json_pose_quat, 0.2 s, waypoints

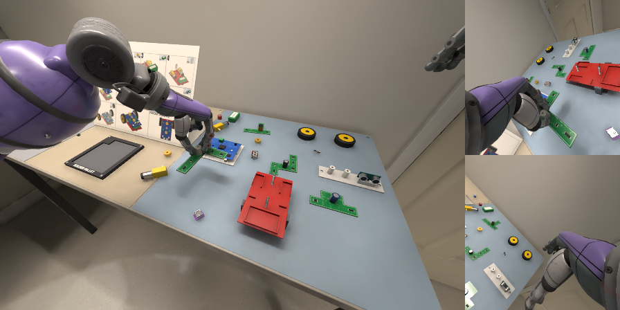R 518 -331 268, 0 0 -100, 100 0 0, 96, tips 15 -12 123, 21 106 124, 4 106 125, -13 107 122. L 501 114 102, 0 0 -100, -69 73 1, 10, tips 16 -32 124, 24 -57 125, 7 -57 126, -10 -41 62. Head 5 41. Camera 203 8 341, 76 7 -65, 9 -100 0
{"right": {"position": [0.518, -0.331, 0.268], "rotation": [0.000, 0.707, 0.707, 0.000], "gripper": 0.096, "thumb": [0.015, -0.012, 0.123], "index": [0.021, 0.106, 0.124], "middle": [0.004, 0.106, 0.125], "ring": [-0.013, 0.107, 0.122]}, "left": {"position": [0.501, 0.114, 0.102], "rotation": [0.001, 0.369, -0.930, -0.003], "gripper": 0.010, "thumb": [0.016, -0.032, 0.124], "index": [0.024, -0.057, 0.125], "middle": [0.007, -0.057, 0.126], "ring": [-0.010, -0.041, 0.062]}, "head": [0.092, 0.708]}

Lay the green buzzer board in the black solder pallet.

{"left": {"position": [0.502, 0.121, 0.102], "rotation": [0.001, 0.383, -0.924, -0.002], "gripper": 0.000, "thumb": [0.016, -0.035, 0.123], "index": [0.024, -0.055, 0.125], "middle": [0.007, -0.056, 0.125]}}
